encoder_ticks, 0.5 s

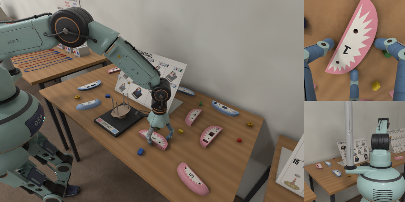R joints 9 64 64 1 47 -54, 620 -104 20, 0 0 -100, 73 69 0, 81, tips 0 -49 147, 42 24 146, -42 24 146. Torso joints 311. Base. Camera 499 -624 598, 14 80 -58, 99 -14 4
2155,2773,2780,2065,2584,1438,81,0,-49,147,42,24,146,-42,24,146,311,0,0,2048

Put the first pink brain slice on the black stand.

2155,2774,2781,2065,2580,1437,71,0,-44,147,38,21,146,-38,21,146,311,0,0,2048
